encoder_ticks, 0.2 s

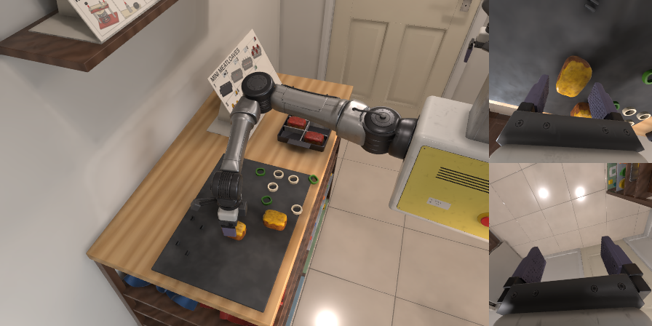R joints 104 8 -89 65 -79 98 -121, 598 5 300, 0 0 -100, 0 100 0, 94. L joints 103 82 93 113 95 75 -87, -250 555 71, 0 0 -100, 95 32 0, 68. Torso joints 412. Base. Camera -783 178 992, 60 36 -72, 47 -88 -5
3230,2136,1034,2792,1154,3165,667,94,3222,2983,3105,3332,3124,2898,1060,68,412,0,0,2048

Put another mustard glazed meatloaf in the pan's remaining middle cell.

3230,2136,1034,2792,1154,3165,667,94,3222,2981,3106,3334,3125,2896,1046,68,412,0,0,2048
